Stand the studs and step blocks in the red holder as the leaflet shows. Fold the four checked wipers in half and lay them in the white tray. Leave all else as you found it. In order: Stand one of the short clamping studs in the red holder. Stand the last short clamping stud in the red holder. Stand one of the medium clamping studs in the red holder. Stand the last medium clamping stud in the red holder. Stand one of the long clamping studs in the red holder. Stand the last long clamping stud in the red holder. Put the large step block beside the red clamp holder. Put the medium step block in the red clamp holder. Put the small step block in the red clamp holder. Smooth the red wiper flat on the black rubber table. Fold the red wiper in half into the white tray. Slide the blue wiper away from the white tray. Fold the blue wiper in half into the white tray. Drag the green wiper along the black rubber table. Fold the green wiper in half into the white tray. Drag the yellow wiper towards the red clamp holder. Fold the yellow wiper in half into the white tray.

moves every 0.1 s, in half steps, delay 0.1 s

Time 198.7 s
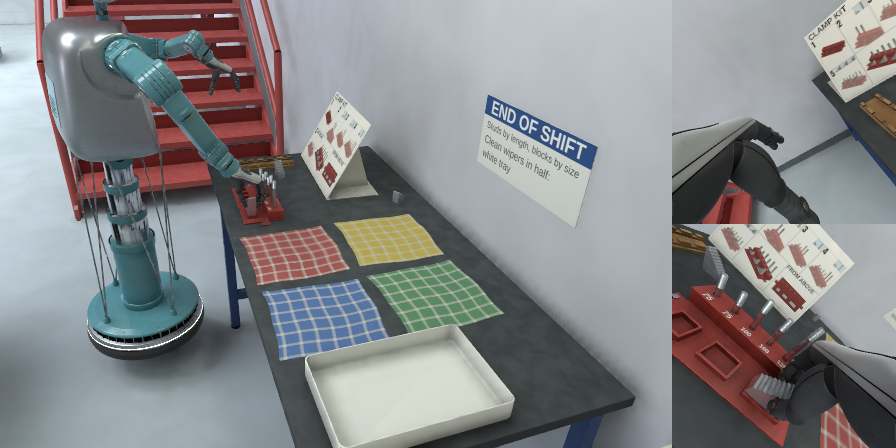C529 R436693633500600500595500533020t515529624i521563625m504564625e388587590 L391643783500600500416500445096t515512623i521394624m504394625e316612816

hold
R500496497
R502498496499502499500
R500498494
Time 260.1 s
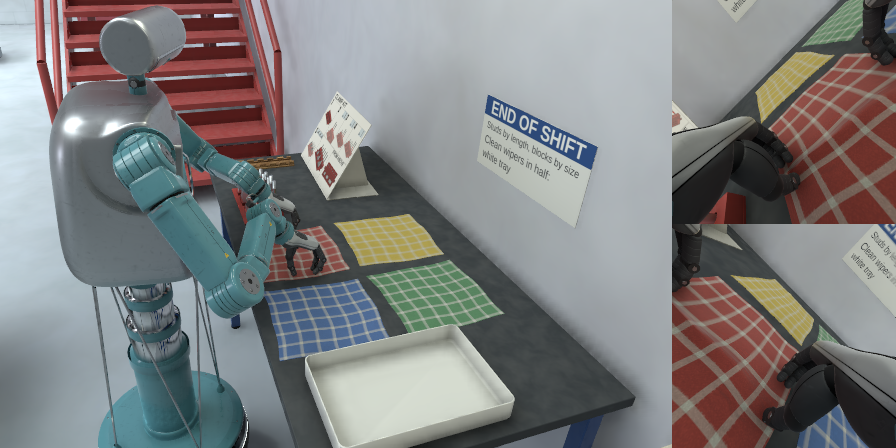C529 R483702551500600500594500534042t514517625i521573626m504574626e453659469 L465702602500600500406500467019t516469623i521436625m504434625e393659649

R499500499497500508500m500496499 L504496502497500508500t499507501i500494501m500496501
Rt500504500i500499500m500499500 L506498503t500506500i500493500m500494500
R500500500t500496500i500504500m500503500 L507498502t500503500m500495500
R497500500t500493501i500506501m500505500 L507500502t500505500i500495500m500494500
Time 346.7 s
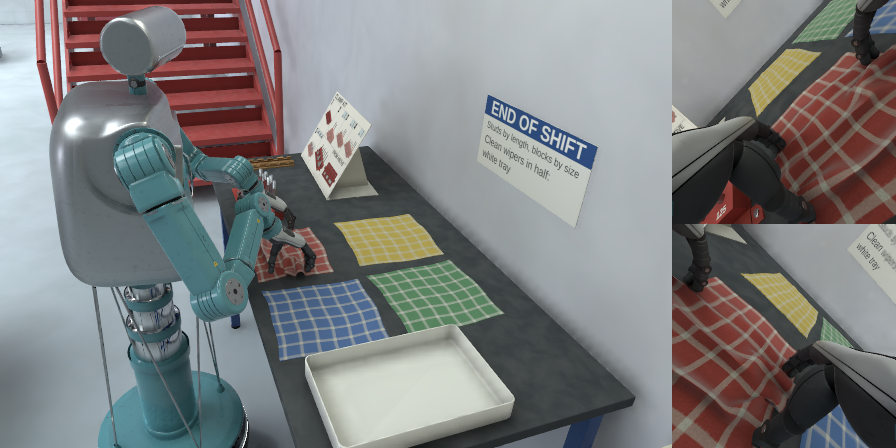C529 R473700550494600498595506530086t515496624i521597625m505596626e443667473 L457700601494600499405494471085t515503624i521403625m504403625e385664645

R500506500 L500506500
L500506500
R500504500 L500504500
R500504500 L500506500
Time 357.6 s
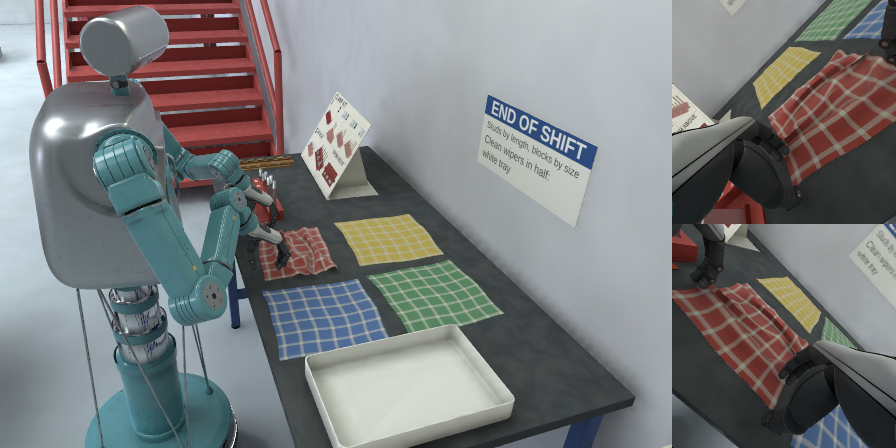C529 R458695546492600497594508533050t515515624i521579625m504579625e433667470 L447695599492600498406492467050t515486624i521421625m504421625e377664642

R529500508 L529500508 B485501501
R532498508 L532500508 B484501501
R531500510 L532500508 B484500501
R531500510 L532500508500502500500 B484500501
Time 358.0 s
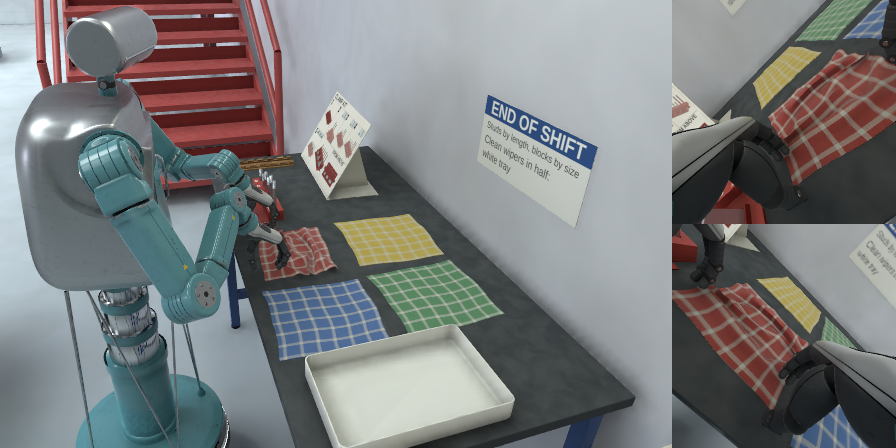C529 R458695547492600497594508533050t515515624i521579625m504579625e429667470 L447695599492600498406492467050t515486624i521421625m504421625e374664640

R535500509 L535500509 B484500501
R535500509 L535500511 B483501500
R532500508e521490508 L534498510 B483501500
R532500508 L532500508 B483501501
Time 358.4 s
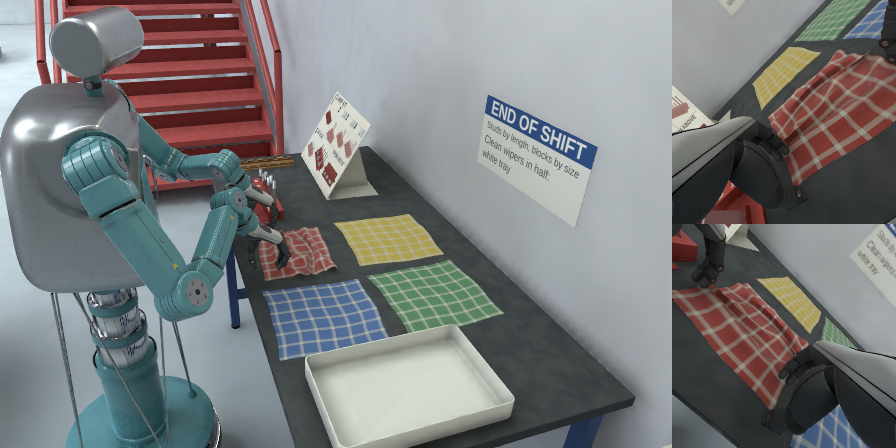C529 R458695547492600497594508533050t515515624i521579625m504579625e425665470 L447695599492600498406491467050t515486624i521421625m504421625e371662636

R534500507 L535500509 B483500501
R534500510 L534500510 B484500501
R531498510 L532498508 B484500500
R531500510500502500500 L532500508 B485500500
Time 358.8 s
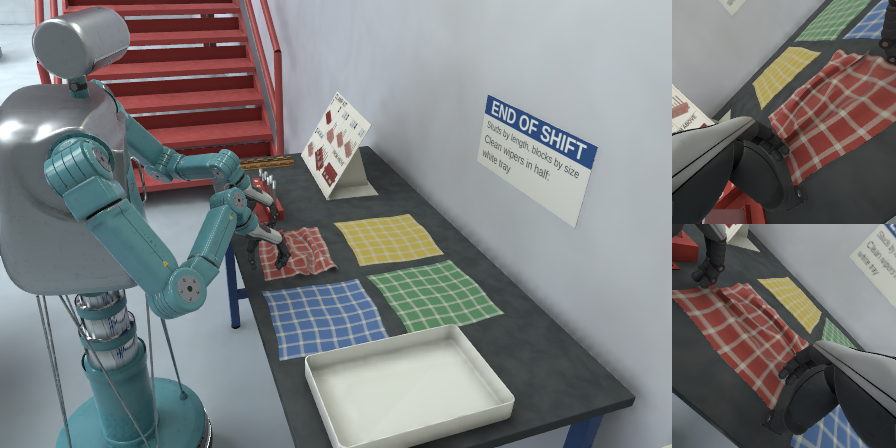C529 R458695547492600497594508533050t515515624i521579625m504579625e422664470 L447695599492600498406492467050t515486624i521421625m504421625e369662633

R529500508 L529500508 B485501501
R528500507 L528500507e518490502 B486501501
R527500508 L527500508 B486500501
R525500507 L527500508 B487500500
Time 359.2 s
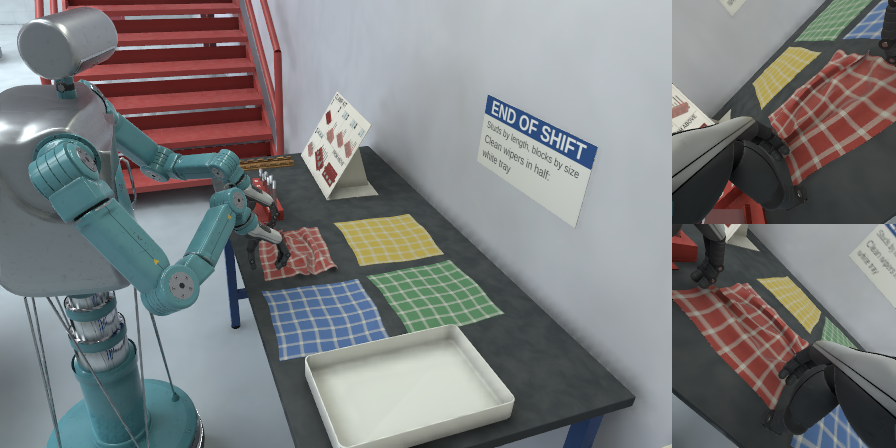C529 R458695547492600497594509533050t515515624i521579625m504579625e419662471 L447695599492600498406492467050t515486624i521421625m504421625e367660631

R524500505 L524500505 B488500500
R521500505 L521500505 B490500500
R521500505 L520500507 B491500501
R518500505 L518500505 B491501501
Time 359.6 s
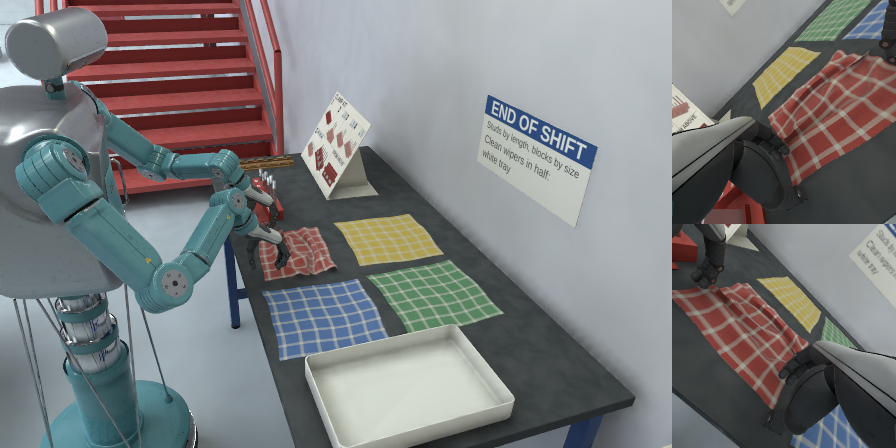C529 R458695546492600497594508533050t515515624i521579625m504579625e416661472 L447695599492600498406492467050t515486624i521421625m504421625e365658628

R514500503 L515500505 B492501500
R511500503 L511500503 B494500500
R510500502 L510500502 B496500500
R507500502 L508500500 B497500500
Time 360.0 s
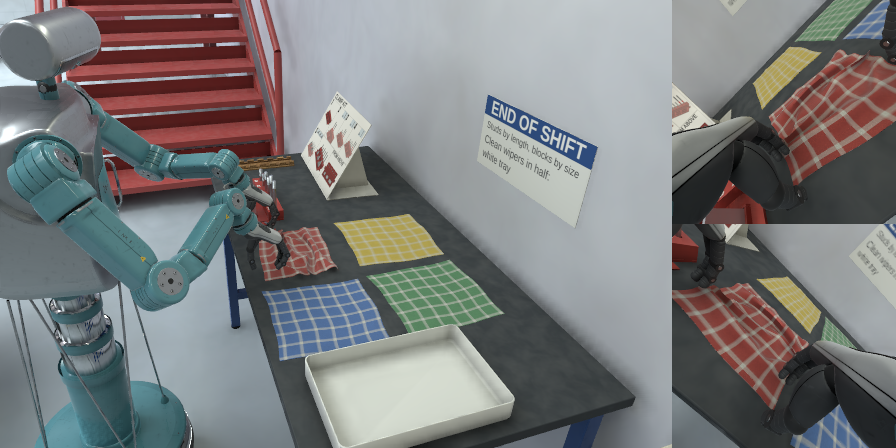C529 R458695546492600497594508533050t515515624i521579625m504579625e414661472 L447695599492600498406492467050t515486624i521421625m504421625e364658627

R504500502 L504500502 B498500500
hold
hold
hold
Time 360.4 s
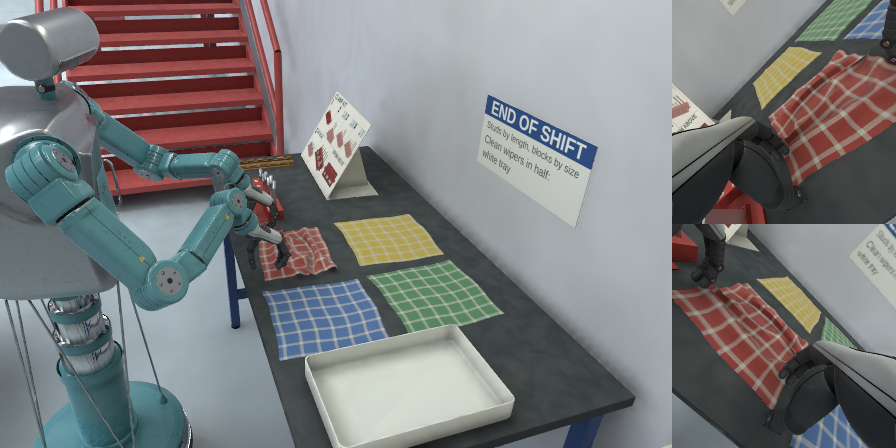C529 R458695546492600497594508533050t515515624i521579625m504579625e413660472 L447695599492600498406492467050t515486624i521421625m504421625e364657626

hold
L500500500
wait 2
R497502500t500497500i500503500m500502500 L499502499t500502500i500498500m500498500
R496502498m500503500 L494502497t500503500i500497500m500497500
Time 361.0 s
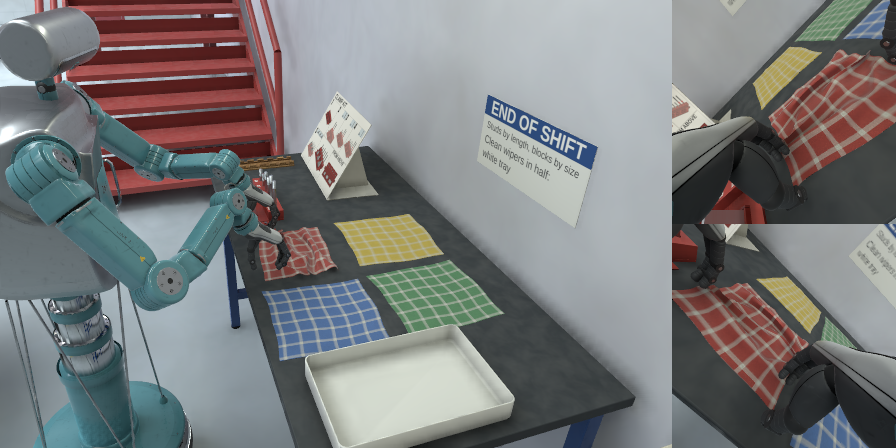C529 R458695546492600497594508533051t515514624i521579625m504580625e413660472 L447695599492600498406492467050t515486624i521420625m504420625e364657626

R492504497t500494500i500506500m500506500 L490504495t500506500i500494500m500494500
R489506497501500499500t500498500i500502500m500502500 L490506495t500502500i500498500m500498500
R489508497t500493500i500506500m500507500 L489508494501500499500t500507500i500494500m500494500
R489506497t500498500i500502500m500502500 L487506495t500502500i500498500m500498500
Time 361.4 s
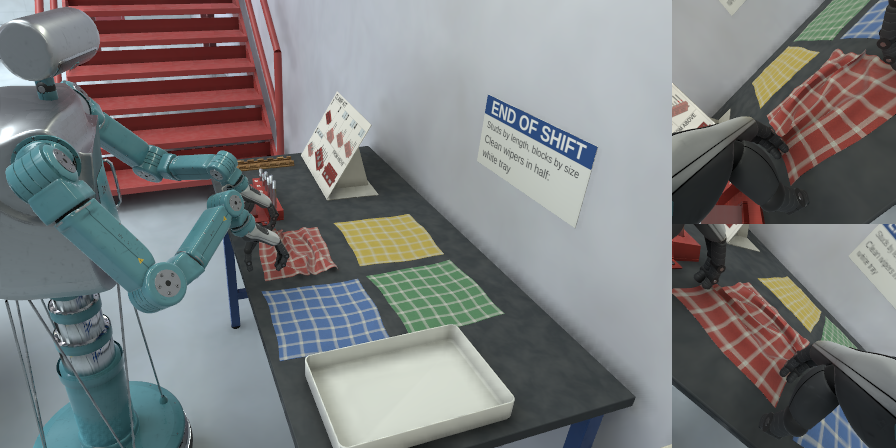C529 R456696546493600498594508533059t515510624i521584625m504584625e412661471 L445696598492600498406492467058t515490624i521416625m504416625e363658626

R489506497t500493500i500507500m500507500 L487506495t500507500i500493500m500493500
R489506497499500499500t500498500i500501500m500501500 L490506495499500499500t500502500i500498500m500498500
R489508497500500497500t500493500i500506500m500506500 L489506494t500507500i500493500m500493500
R489508497t500498500i500501500m500501500 L489506494t500503500i500498500m500498500
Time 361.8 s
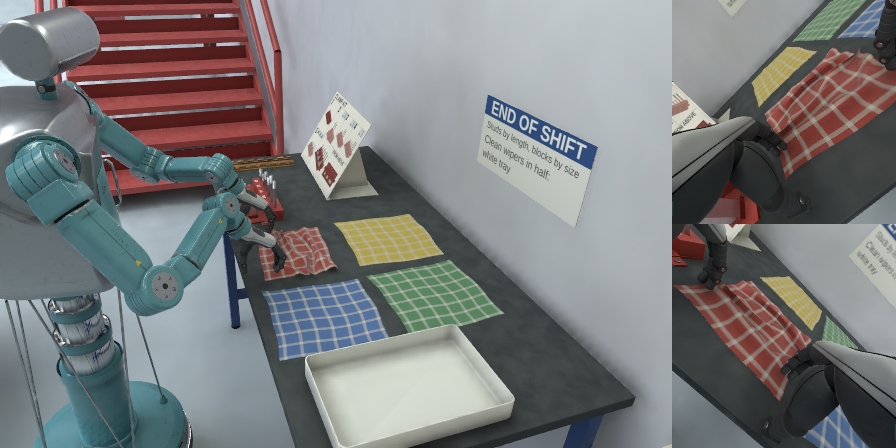C529 R454697545494600497594507533069t515505624i521589625m504589625e411662470 L443698597493600498406493467069t515495624i521411626m504411625e361659626

R492508497t500493500i500507500m500507500 L490508495501500499500t500507500i500494500m500494500
R493508498 L492510497
R496508498t500496500m500504500 L494510497
R497508500 L499508499t500501500
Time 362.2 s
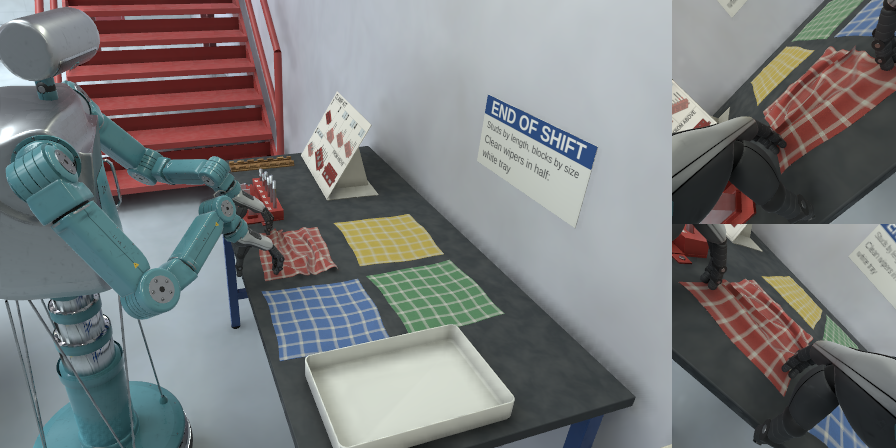C529 R452699545494600498594506533083t515498624i521595625m504595625e409663469 L441699596494600498406494467082t515502624i521405626m504405625e359661626

R500506500
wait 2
L500500500
hold
L500502500
R500502500 L500504500
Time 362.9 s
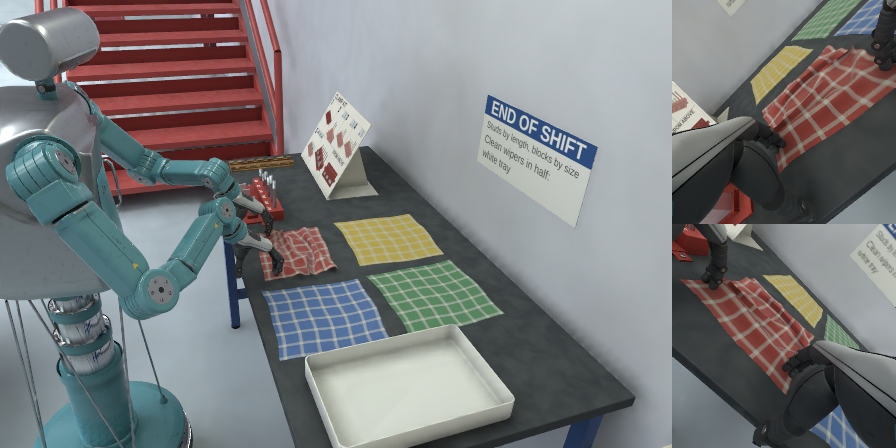C529 R452700545494600498594506533084t515497624i521596625m504596625e409663469 L441700596494600498406494467083t515503624i521404626m504404625e358661626

R500504500 L500506500
R499506499 L500506500
L500504500
R500504500 L500504500
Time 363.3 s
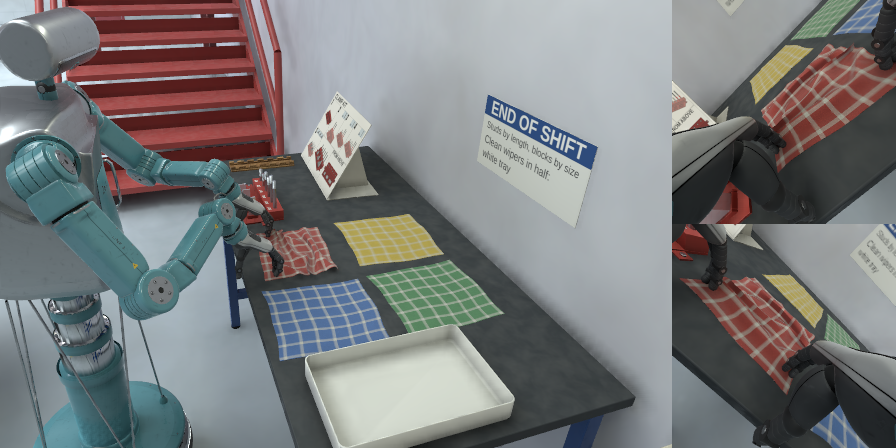C529 R452701545494600498594506533084t515497624i521596625m504596625e408664469 L441701596494600498406494467083t515503624i521404626m504404625e358661626

R500504500 L499506499
R500504500 L499508499
R500504500 Lm500499501
hold
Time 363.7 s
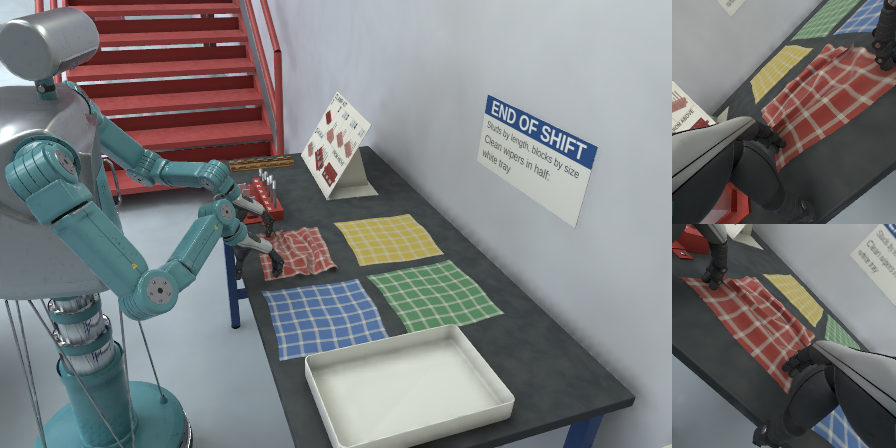C529 R452701544494600498594506533084t515497624i521596625m504596625e408664469 L441701596495600499406495467083t515503624i521404626m504405625e358661626

R497504500 L496506498
R493504498m500501501 L490506498
R489504497 L485506495m501499501
R486504494 L479506495
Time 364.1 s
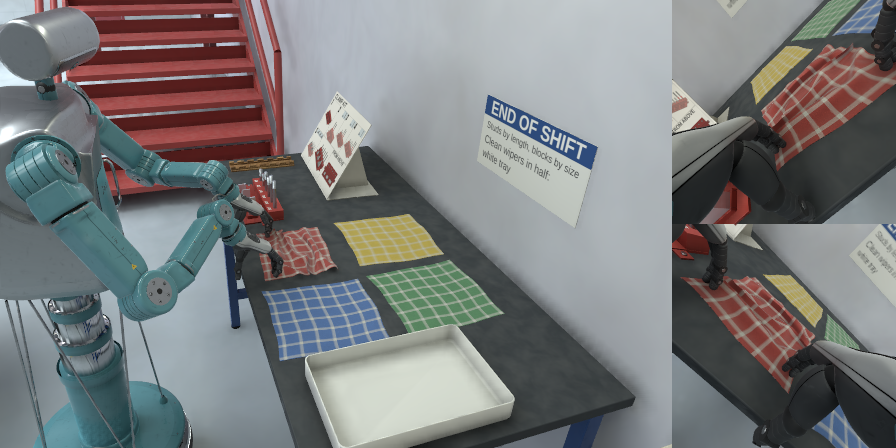C529 R451701544495600498594506533085t515497624i521596625m504598625e408664468 L440701596495600499406495467084t515503624i521404626m504402625e357661626

R483504494m500497501 L475506493
R480504493 L472506490m501506500
R479504492m500494500 L472506490m500508500
R479506492m500493500 L472504490m500509500
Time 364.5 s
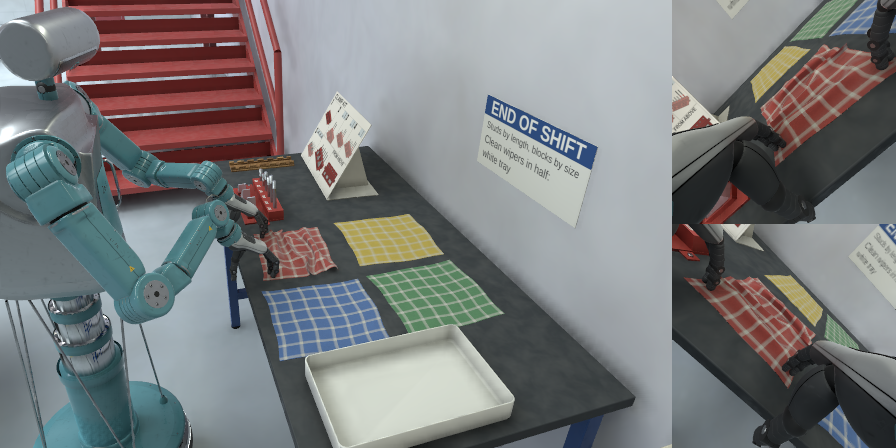C529 R448701543495600498594505533086t515497624i521596625m504600625e407665467 L436701594496600499406495467086t515503624i521404626m505399625e354663626

R479504492m500493500 L473504492m500509501
R479504492m500493500 L473504492
R479504492 L472506493
R479504492m500494501 L471506492m500506500
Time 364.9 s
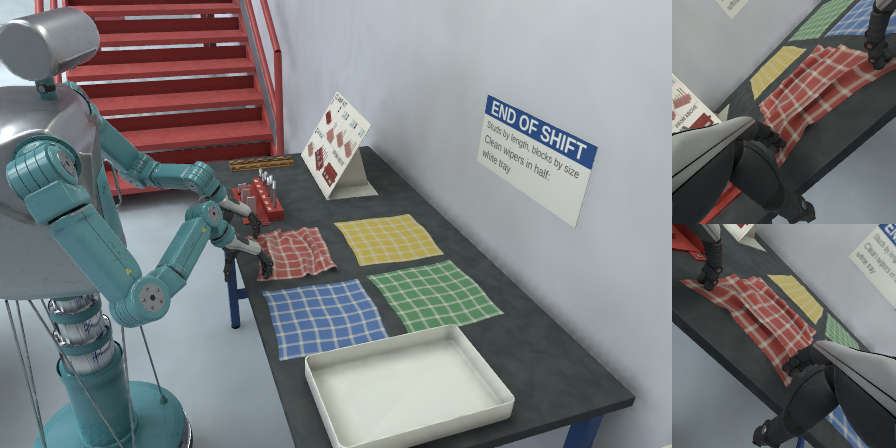C529 R445701542495600498594505533084t515497624i521596625m504597625e405665465 L431701592495600499406495467084t515503624i521404626m505403625e351664627

R480504493 L471506492
R480504493 L472506490
R479504492 L473504492m499506500
R479504492 L472504490
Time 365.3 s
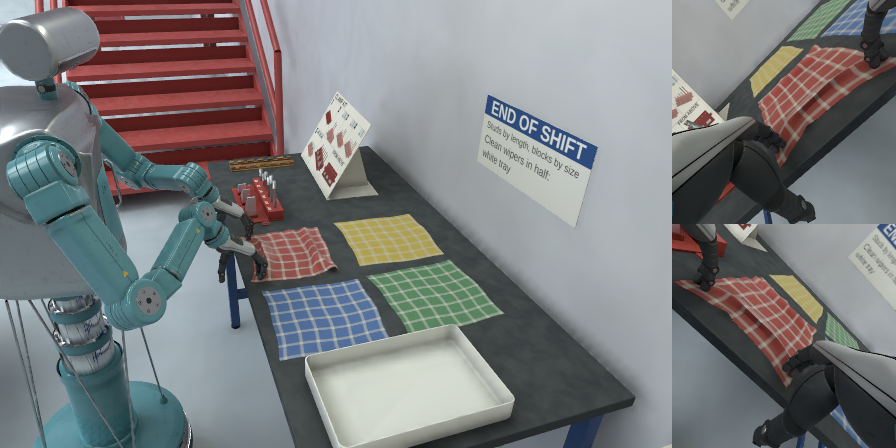C529 R441701541495600498594505533084t515497624i521596625m504596625e402666463 L426701591495600499406495467083t515503624i521404626m504405625e347665627

R481504491 L472504490
R481504491 L473504492m500504501
R479504492 L473504492
R480504493 L473506492m500503501
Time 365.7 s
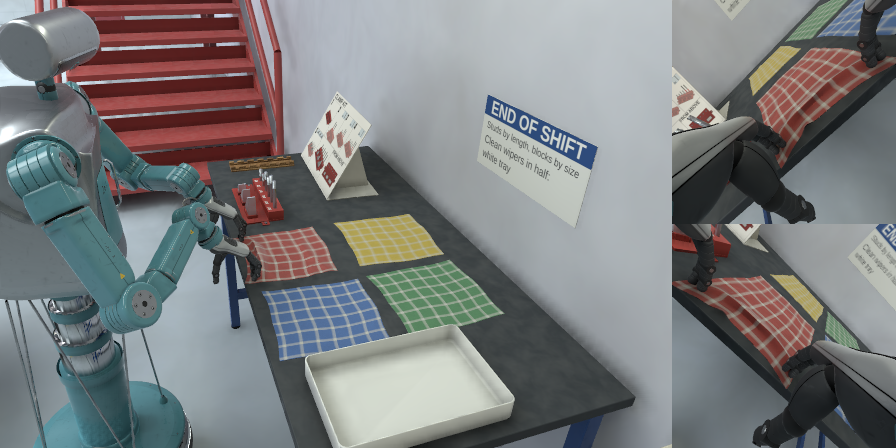C529 R437701539495600498594505533084t515497624i521596625m504596626e401667462 L421701589495600499406495467083t515503624i521404626m504405625e345666627

R483504494 L476506495
R487504495m500496500 L482506495m500504500
R492504497 L487506498
R494504497
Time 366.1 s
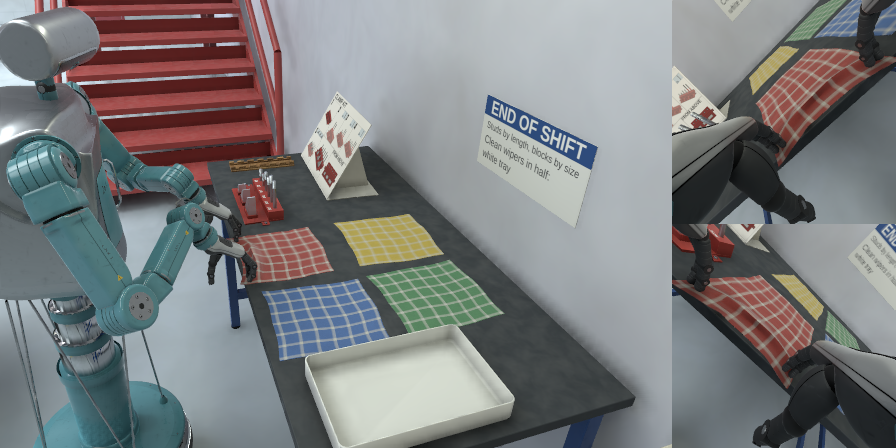C529 R435701538495600498594505533084t515497624i521596625m504595626e400667461 L418701588495600499406495467084t515503624i521404626m504403625e342666628

R496504498 Lm500506500
L496504498
hold
Lm500506500
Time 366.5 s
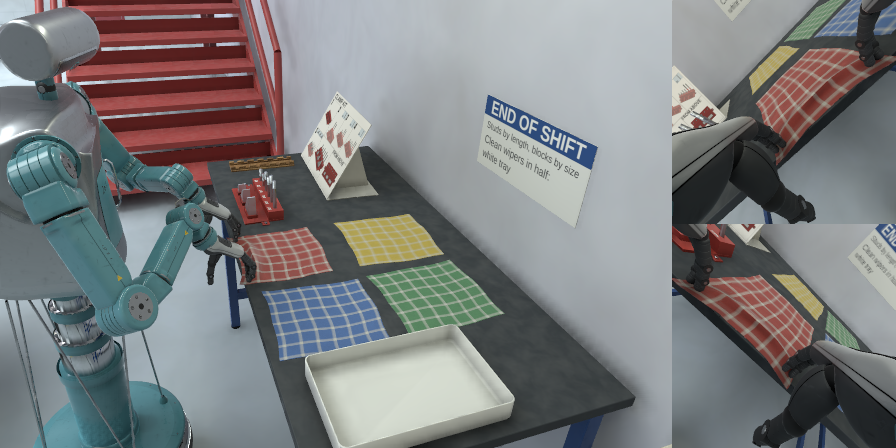C529 R435701538495600498594505533084t515497624i521596625m504595625e399667460 L417701588495600499406495467084t515503624i521404626m504404625e342666628

Rm500497500
hold
Lm500505501
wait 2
R496506498 L496506498
R494504497 L493504498m500504501
R492504497 L489504497
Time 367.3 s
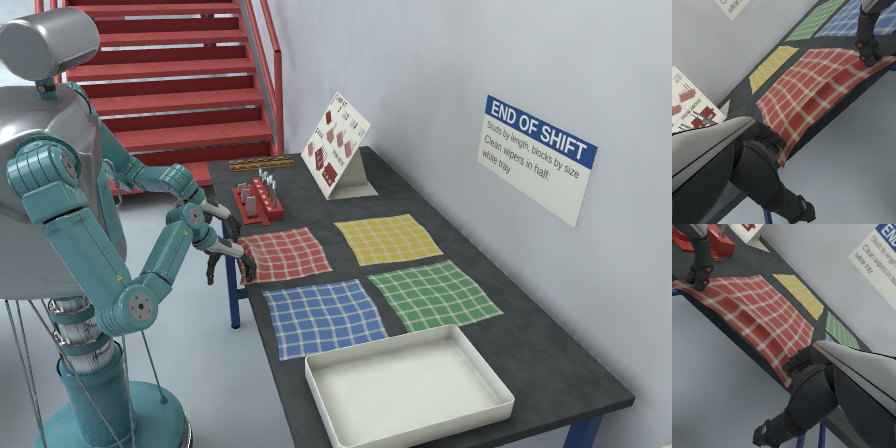C529 R434701538495600498594505533084t515497624i521596625m504596625e399667460 L417701588495600499406495467083t515503624i521404626m504405625e342666628

R490504495 L489504497
R489504497 L489506497m501505500
L489506497
R493506498
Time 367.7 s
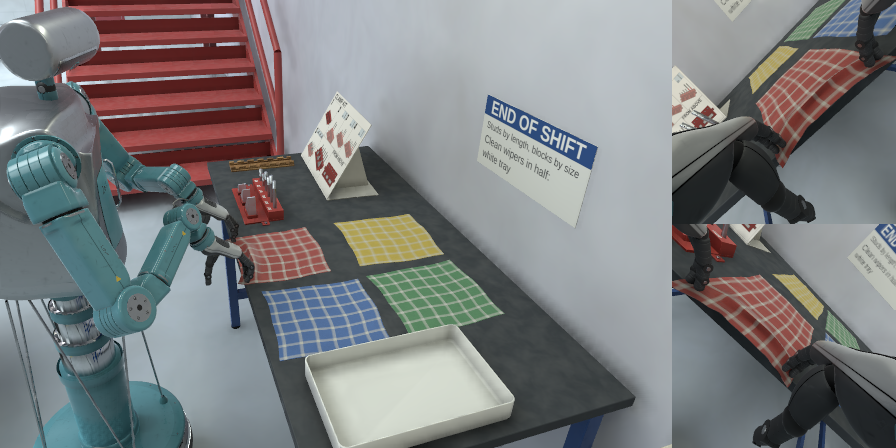C529 R433701538495600498594505533084t515497624i521596625m504596625e399668460 L416701587495600499406495467084t515503624i521404626m504404626e341667628

hold
L496504498
Lm500504500
hold
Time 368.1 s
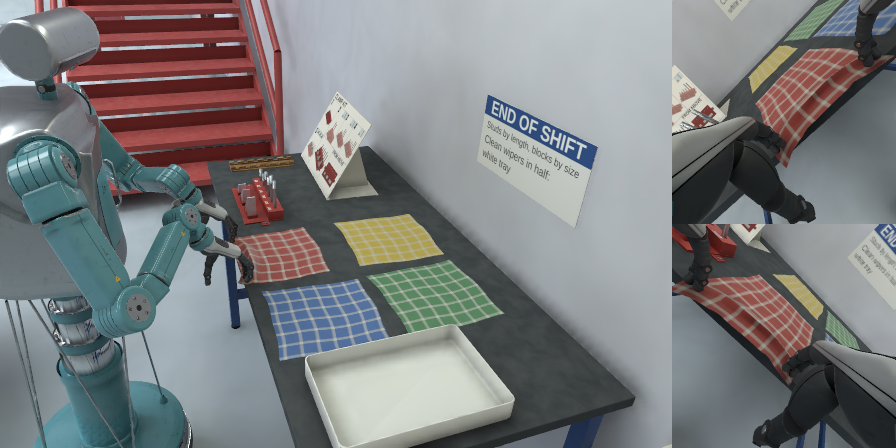C529 R433701538495600498594505533085t515497624i521596625m504597625e398668460 L415701587495600499406495467082t515503624i521404626m505407626e340667628

Rm501495501 Lm499500500
Lm499497500
Rm501494501 Lm500496500
Li500502500
Lm500498500
hold
R500500500500500500500m500493500 Li500503500
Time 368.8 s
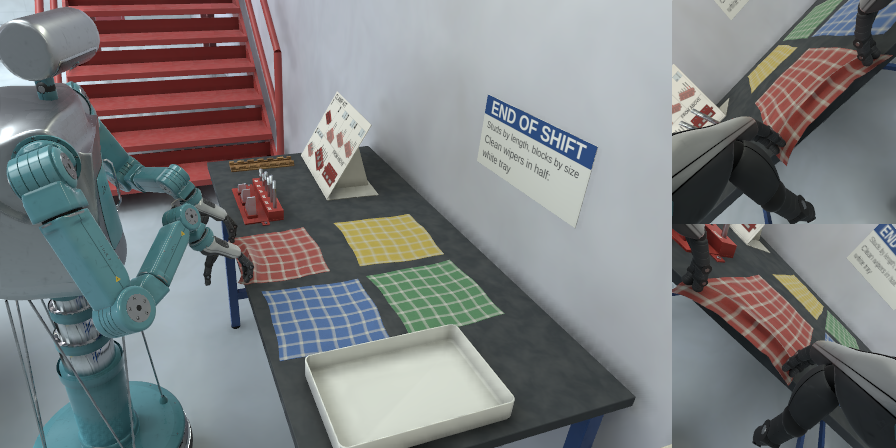C529 R433701538495600498594505533084t515497624i521596625m504597625e398668460 L415701587495600498406494467083t515503624i521403625m504405625e340667627

R499498499500500503500 Lm500498500
R501494499
R507490502m500503500 Li500503501m500497500
R514490506m500505500
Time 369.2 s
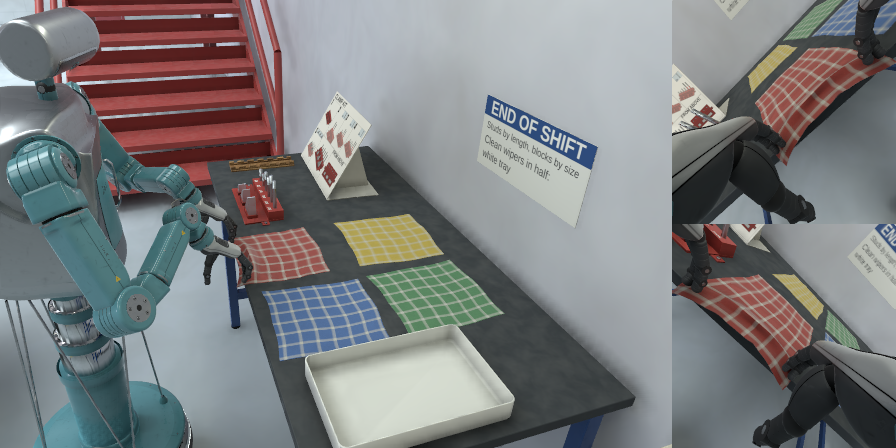C529 R433700537494600498594506533081t515497624i521596625m504590625e399668460 L415701587494600498406494467083t515503624i521404625m504405625e340667627

R521494508499500501500m500505500
R522498507
R520502507
R515506505
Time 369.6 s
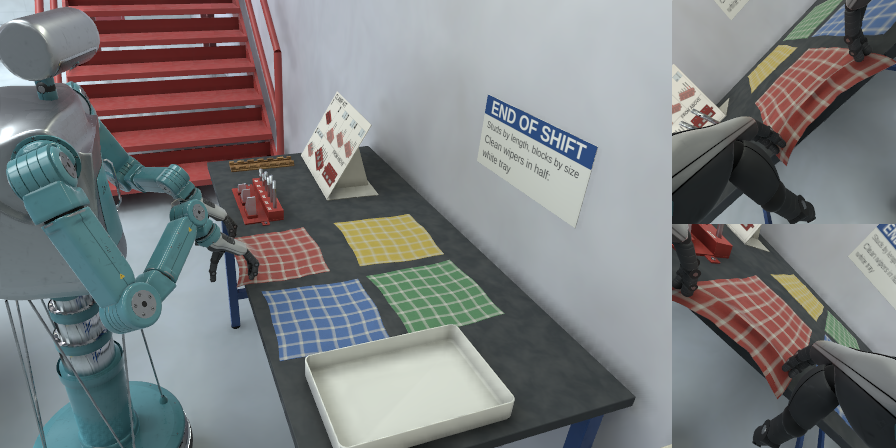C529 R437699539494600497594507533084t515497624i521596625m504596625e401667462 L415701587495600498406494467083t515503624i521404625m504405625e340667627

R510506502 Lm500497500
R504506502 Lm500497499
Li501503501
R500502500 Lm500497499
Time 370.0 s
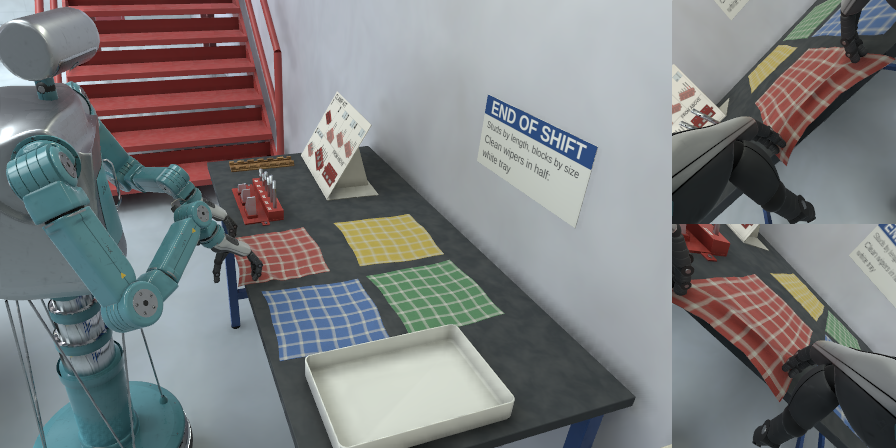C529 R438701540494600498594507533084t515497624i521596625m504596625e401667463 L415701587495600498406494467083t515503624i521404625m504404625e340667627

Lm500497500
hold
Li500502500
R500502500
R500504500
R500506500 Lm500498501
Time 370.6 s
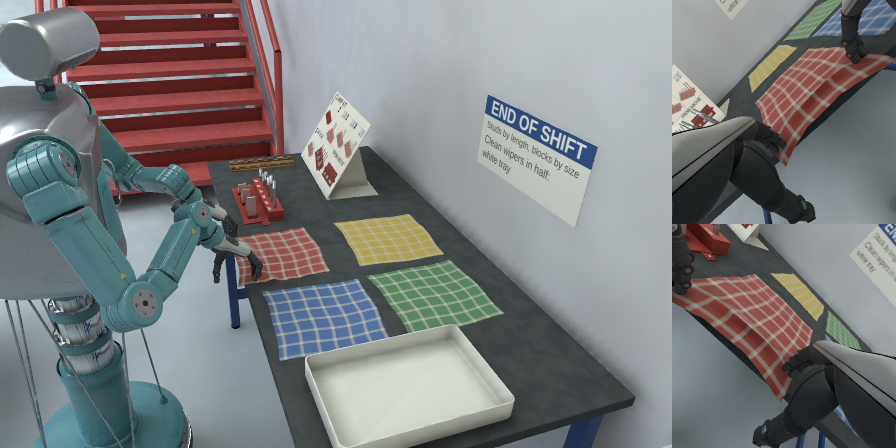C529 R438701539494600498594507533084t515497624i521596625m504596625e401667463 L415701587495600498406494467084t515503624i521404626m504403625e340667627

R500506500 Lm500499501
hold
R500506500500500503500
Li500499500
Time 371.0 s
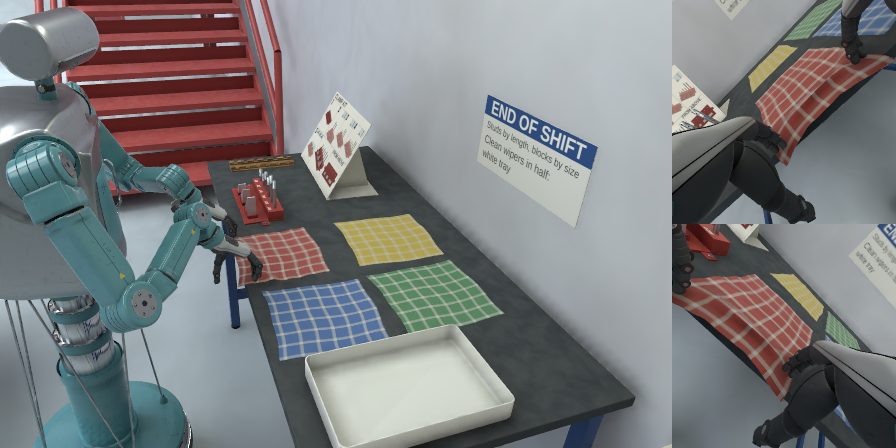C529 R439701539494600498594506533084t515497624i521596625m504595625e401667462 L415701587495600499406495467083t515503624i521406626m504403625e340667627

hold
R499506499
Rm500501501 Li500499500
R494506497m500502501 Lm501500500
R492504497 Li500499499
R489506497
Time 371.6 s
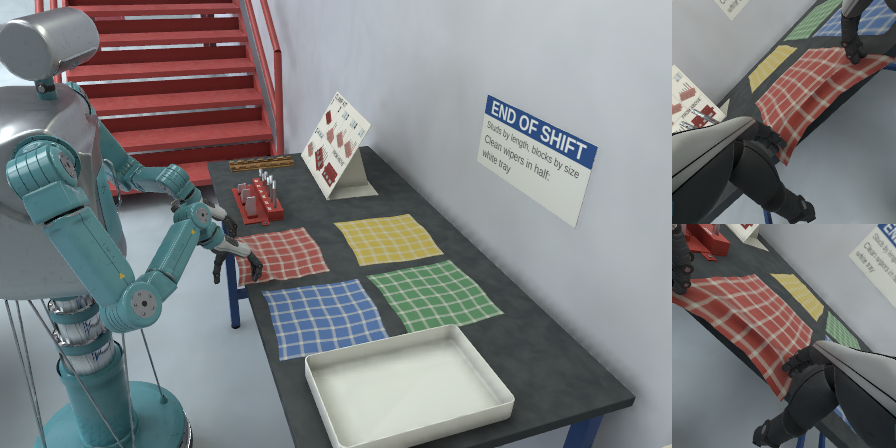C529 R438701539494600498594506533084t515497624i521596625m504596625e401667462 L415701587495600499406495467083t515503624i521405626m504403625e340667627

R487506495m500499500 Li500499499
R486506494 Li500499500
R485504495m500495500
R486504497m500494501
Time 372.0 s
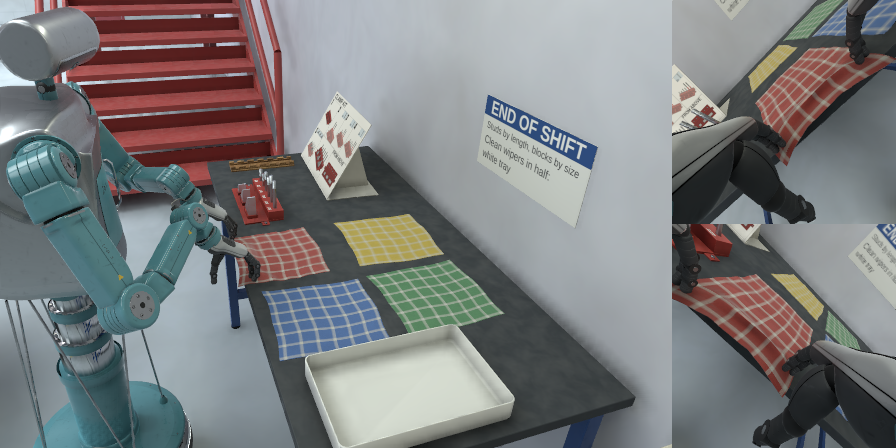C529 R436701539494600498594506533087t515497624i521596625m504601625e400667461 L415701587495600499406494467084t515503624i521404625m504404625e340667627

R486506497m500493501 Lm500500501
R489506497m500493501
R490506495m501492500
Rm501491500
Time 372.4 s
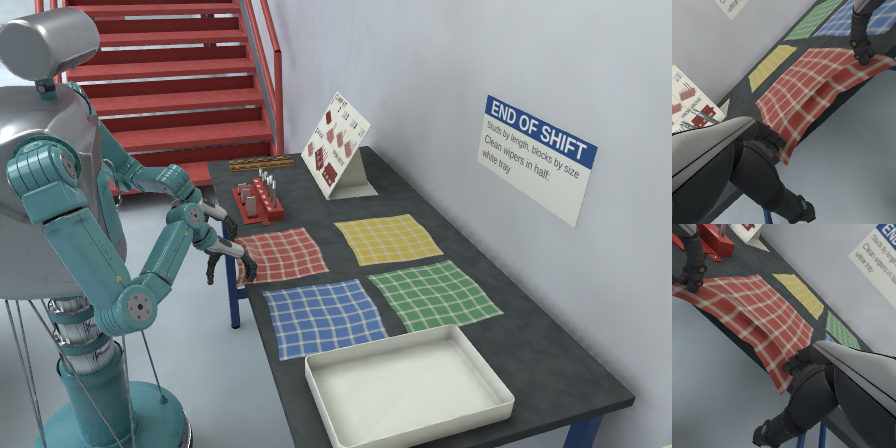C529 R434701538494600498594506533086t515497624i521596625m504600625e399668461 L415701587495600499406495467084t515503624i521404625m504404625e340667627

Li500501500
Rm500493501
Rm500493501
hold
Rm499494501
R494504500t500503500i500498500m499498500 L500502500t500499500i500502500
R494502500499500501500t501508501i500495501m499497500 L500500500t500494501i500505501m500501500
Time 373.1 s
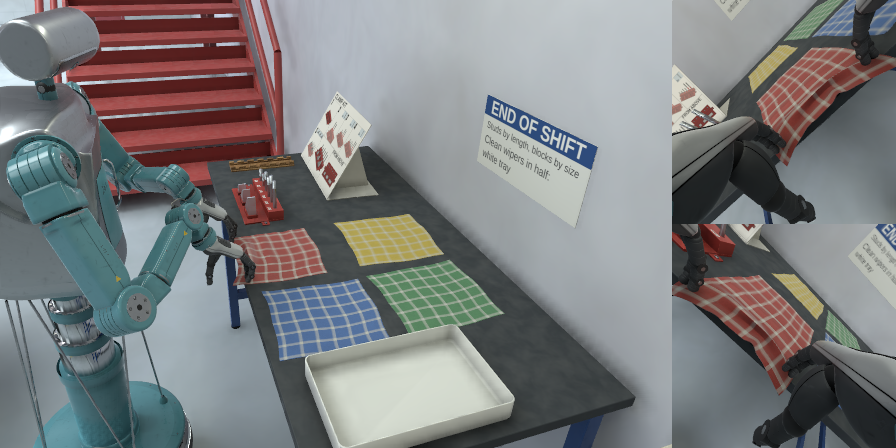C529 R434701538494600498594506533084t515497624i521596625m505596625e399668460 L415701587495600499406495467083t515503624i521404625m504404626e340667627

R497498500500500497500t500502500i500499500m500499500 L500498500500502497500t500496500i500503500m500504500
R500496500502500493500t500507501i500496501m500497500 L500494500500502492500t500494501i500505501m500502500
R500496500505500487500t500501500i500500499 L500494500503500486500t500501500i500501500
R500500500508500482500t500502500i500499500m500499500 L503498500507500480500t500500499i500501500m500501500
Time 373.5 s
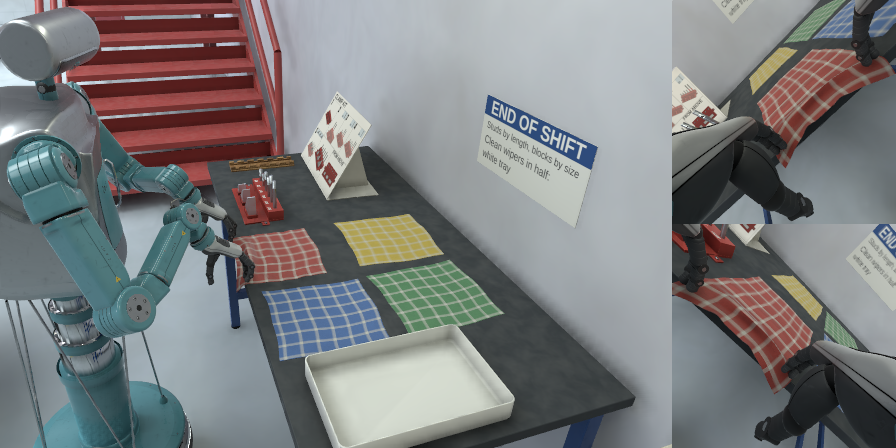C529 R434701538497600499594503533077t515502625i521593626m504594625e398668460 L415701587497600499405497468075t515498625i521409626m504406626e339667628

R501506501508500476500t500509500i500495500m500496500 L503506500508500476500t500492500i500505500m500504500
R499510501508500473500t500501500i500497500m500496500 L503510500508500473500t500501500i500501500m500502500
R499510501510500472500t500501500i500496500m500495500 L503512500510500472500t500498500i500502500m500505500
R499512501511500471500t500501500m500498500 L503512500511500471500t500498500i500501500m500501500
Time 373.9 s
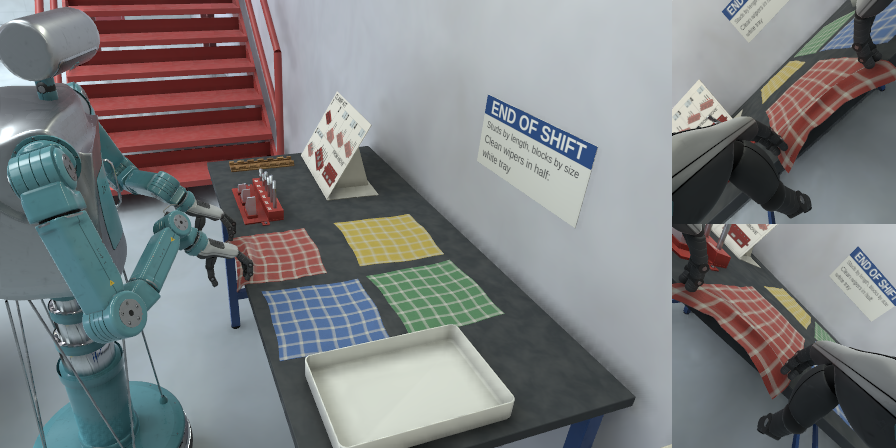C529 R435701538513599504594487533066t515509625i521589626m504590625e394669456 L416701587513599504406514468068t515494625i521413626m504409626e334667628

R501512501511500471500t500510499i500494500m500497500 L503512497510500469500t501488500i500507500m500503500
R501512501511500471500t500501500i500497500m500497500e478502485 L504510499508500471500t500500499i500502500m500504500
R501510501510500469500t500504500i500495500m500496500e481502488 L506510500508500471500t500499500i500503500m500505500
R501512501508500471500t500497500i500499500m500498500 L506510500511500471500t500501500m500501500
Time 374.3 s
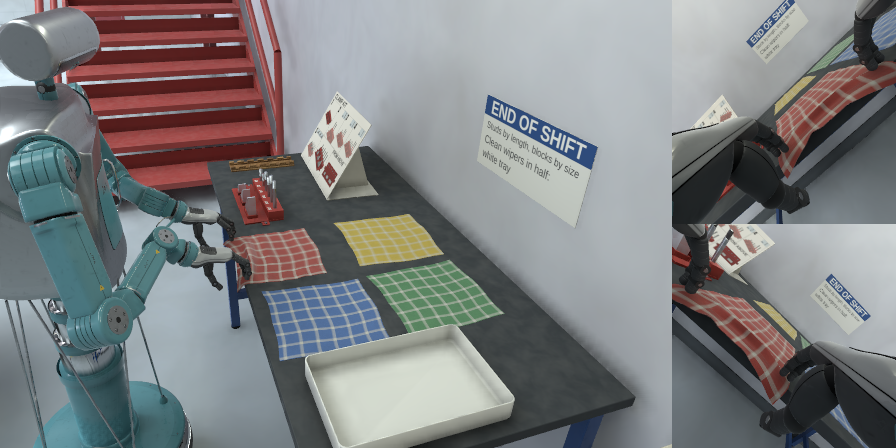C529 R435704539536593513587462530059t515512625i521584626m504586625e387670452 L418704587536592512413538470060t515490625i521416626m504413626e326669627

R501510501510500472500t500501500 L506512500511500471500t500490499i500506499m500502499e485504492
R503510503511500471500t500507499i500496499m500497499 L506510500510500472500t500500499i500501500m500503500e490504493
R503510503511500471500t500501500i500498500m500498500 L506510500508500471500t500497500i500503500m500505500e492504491
R503508503510500472500t500501500i500497500m500495500 L507508502508500471500m500505500
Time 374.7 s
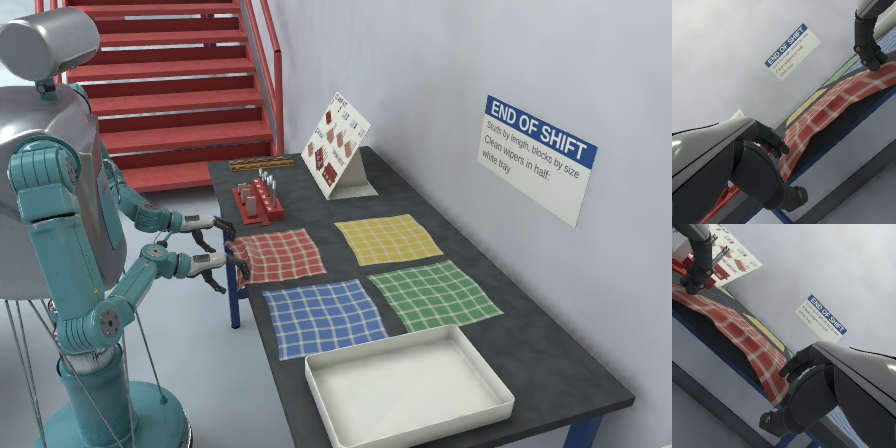C529 R436705539552583518579445527056t515513625i521582625m504584625e384670451 L420705588552583518421555473053t515486624i521420625m504416625e324669625

R504506502508500473500t500507499i500495500m500497500 L507506502510500472500t500495500i500503500m500500499
R504506502507500475500t500500499i500499500m500498500 L507506502510500475500t500499500i500501500m500502500
R504506502507500480500t500499500m500499500 L506506500507500480500
R501504501505500487500 L504504499505500487500
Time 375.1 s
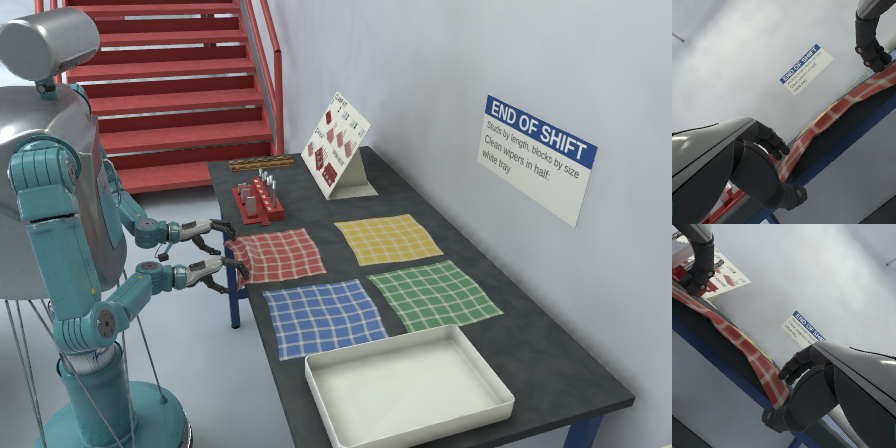C529 R438706540567570523566429523046t515518624i521577625m504580625e382671452 L422706588568570523434572477049t515485624i521421626m504419625e323671623

R501502501503500492500 L503502500502500493500
hold
hold
hold
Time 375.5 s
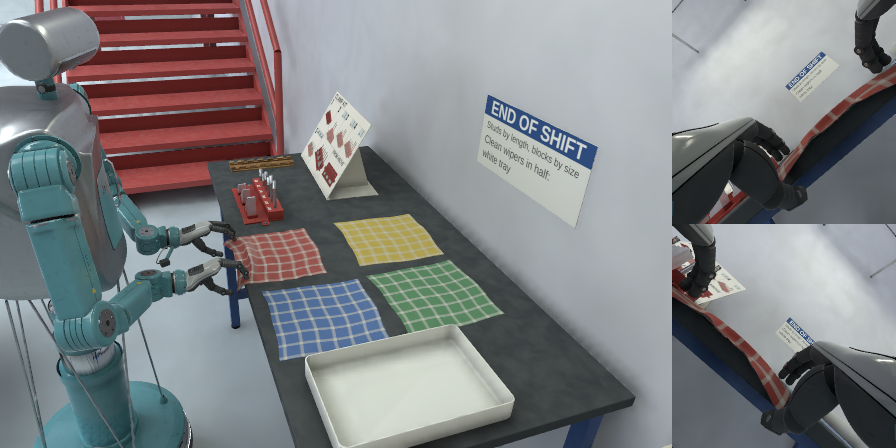C529 R438707541572565525561424521050t515514624i521579625m504580625e381672454 L422707588572565524439576478049t515486624i521421626m504421625e324671621

R503502500503500494500 L501498501503500494500
R504504502505500487500 L503496503506498489500
R507504502506500483500 L504494502508498482500
R511504503505500482500 L507494502508500482500
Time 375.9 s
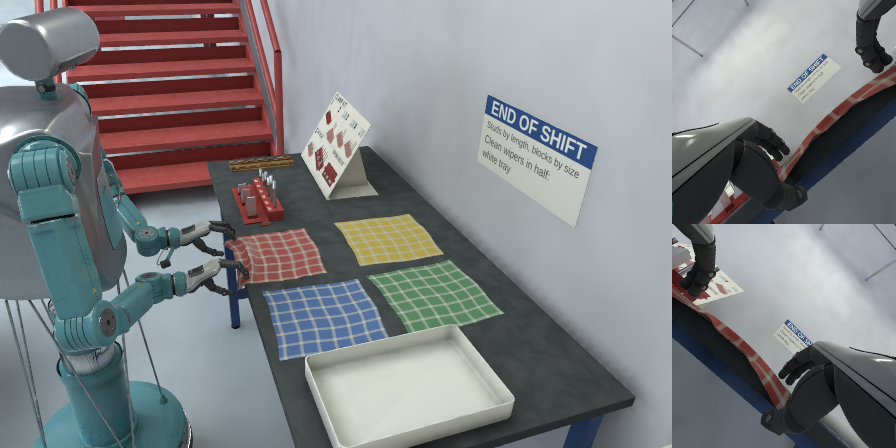C529 R439707541575561526558421520050t515514624i521579625m504580625e381672454 L423706589575561526442579480049t515486624i521421626m504421625e324671621

R515504505503500486500 L513494505505500487500
R518500505t500502500i500498500m500498500 L517496506t500498500i500502500m500502500
R517496504t500504500m500499500 L517494506500500497500t500496500i500503500
R513492505t500502500m500498500 L513492505t500498500i500502500m500502500
